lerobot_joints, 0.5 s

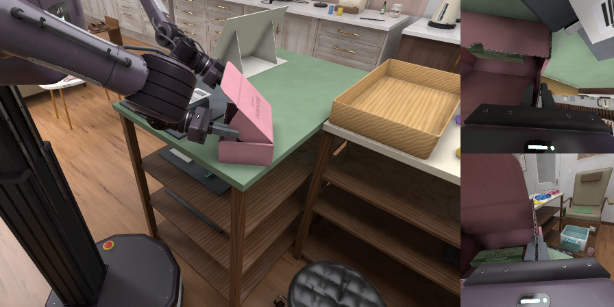R joints 64 0 -121 87 -29 -106 156, 475 40 102, 97 -17 -19, -18 -98 -2, 2. L joints 74 75 -122 122 16 -38 83, 500 253 126, 80 -12 -58, 12 99 -3, 16. Torso joints 851. Base. Camera 417 -625 544, 6 79 -61, 100 -6 1
{"right_j1.pos": 63.6, "right_j2.pos": -0.4, "right_j3.pos": -121.4, "right_j4.pos": 87.3, "right_j5.pos": -29.4, "right_j6.pos": -106.1, "right_j7.pos": 155.6, "right_grip.pos": 2, "left_j1.pos": 73.6, "left_j2.pos": 75.5, "left_j3.pos": -122.0, "left_j4.pos": 122.0, "left_j5.pos": 15.8, "left_j6.pos": -38.1, "left_j7.pos": 83.4, "left_grip.pos": 15, "t1.pos": 851.0, "forward.pos": 0.0, "left.pos": 0.0, "turn_left.pos": 0.0}

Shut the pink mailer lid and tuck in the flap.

{"right_j1.pos": 63.5, "right_j2.pos": -0.4, "right_j3.pos": -121.3, "right_j4.pos": 87.3, "right_j5.pos": -29.5, "right_j6.pos": -106.0, "right_j7.pos": 155.5, "right_grip.pos": 0, "left_j1.pos": 76.9, "left_j2.pos": 88.3, "left_j3.pos": -120.2, "left_j4.pos": 130.8, "left_j5.pos": 6.7, "left_j6.pos": -33.5, "left_j7.pos": 77.8, "left_grip.pos": 29, "t1.pos": 851.0, "forward.pos": 0.0, "left.pos": -0.1, "turn_left.pos": 0.0}
